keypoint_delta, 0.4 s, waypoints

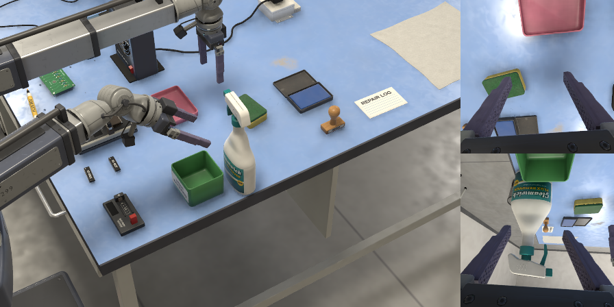R -106 1259 1258, 69 67 28, -38 0 93, 80. L -82 1338 1567, 0 100 0, -50 0 87, 80. Camera 1465, -2 73 68, 100 2 0

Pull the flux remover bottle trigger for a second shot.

done
